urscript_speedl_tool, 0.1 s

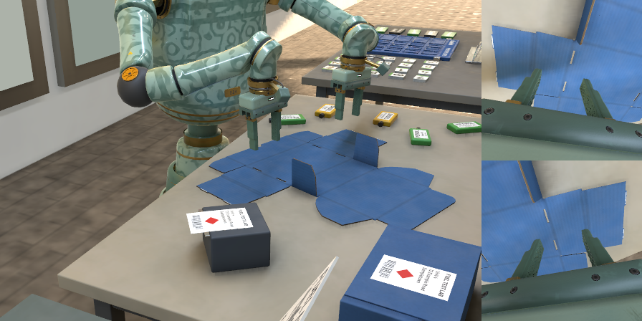R 56 475 1224, 5 100 3, -74 6 -67, 61. L 286 476 1424, -4 100 -5, -75 -6 -66, 62. Base. Camera 589, 0 40 92, 100 0 0

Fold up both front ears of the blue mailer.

speedl(in_tool([-0.203, 0.040, 0.063, 0.00, 0.00, 0.00]), a=5) # right
rq_move(99) # right
speedl(in_tool([-0.205, -0.041, 0.062, 0.03, 0.00, 0.00]), a=5) # left
rq_move(98) # left
set_base([0.000, 0.000, 0.00])
